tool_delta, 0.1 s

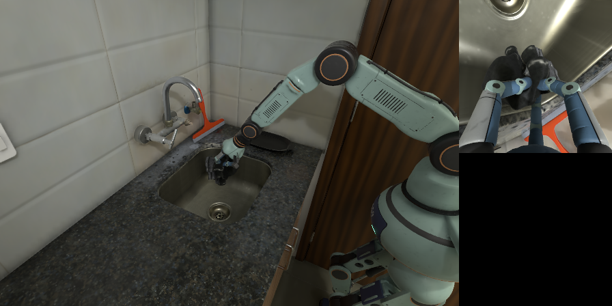R -21 656 882, -47 84 27, -78 -54 31, 9, tips 0 -15 144, 7 5 142, -11 8 144. Camera 1480, 1 57 82, 100 -2 0

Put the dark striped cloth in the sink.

R503477543500501487510t500525485i475485478m530481474
